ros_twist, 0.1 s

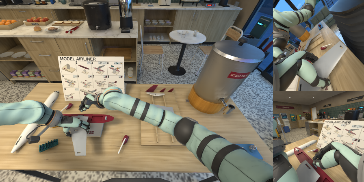R 425 257 187, -32 67 -67, 91 42 0, 0, tips 12 36 104, 19 42 105, 3 41 105. L 339 263 125, -6 0 -100, -32 95 2, 56, tips 14 -5 104, 18 -75 105, 3 -73 105. Base. Head 0 42. Camera 105 4 631, 70 0 -71, 0 -100 0

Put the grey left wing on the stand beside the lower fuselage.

right_twist: {linear: {x: -0.016, y: 0.050, z: -0.045}, angular: {x: 0.00, y: 0.00, z: 0.00}}
right_gripper: {position: 0.000}
right_thumb: {thumb_x: 0.000, thumb_y: 0.000, thumb_z: 0.000}
right_index: {index_x: 0.000, index_y: 0.000, index_z: 0.000}
right_middle: {middle_x: 0.000, middle_y: 0.000, middle_z: 0.000}
left_twist: {linear: {x: 0.002, y: 0.006, z: -0.005}, angular: {x: 0.03, y: 0.02, z: -0.03}}
left_gripper: {position: 0.041}
left_thumb: {thumb_x: 0.000, thumb_y: 0.000, thumb_z: 0.000}
left_index: {index_x: 0.000, index_y: 0.000, index_z: 0.000}
left_middle: {middle_x: 0.000, middle_y: 0.000, middle_z: 0.000}
cmd_vel: {linear: {x: 0.000, y: 0.000}, angular: {z: 0.00}}
head: {pan: 0.00, tilt: 0.00}
